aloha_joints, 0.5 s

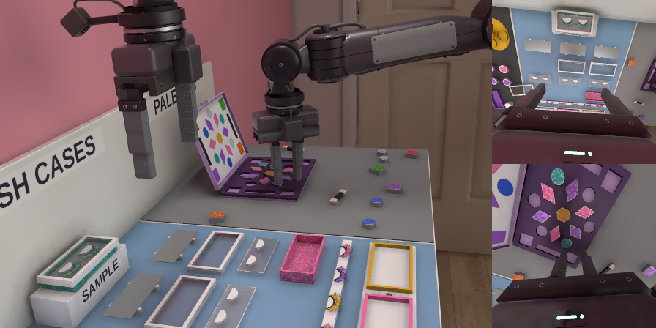R joints -5 1 -12 92 3 -87 69, 418 -156 35, 0 0 -100, -86 -51 0, 26. L joints 93 43 -112 100 -70 -1 146, 470 202 208, 0 0 -100, 0 -100 0, 110. Torso joints 885. Base. Camera 212 715 391, 29 -89 -35, -96 -29 -7
[1.627, 0.746, -1.956, 1.742, -1.220, -0.018, 2.555, 1.00, -0.092, 0.021, -0.210, 1.610, 0.057, -1.513, 1.196, 0.23, 0.885, 0.000, 0.000, 0.000]

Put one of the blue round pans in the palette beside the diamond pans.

[1.626, 0.744, -1.956, 1.736, -1.220, -0.016, 2.553, 1.00, -0.414, 0.181, -0.417, 1.921, 0.170, -1.468, 1.324, 0.29, 0.885, 0.000, 0.000, 0.000]
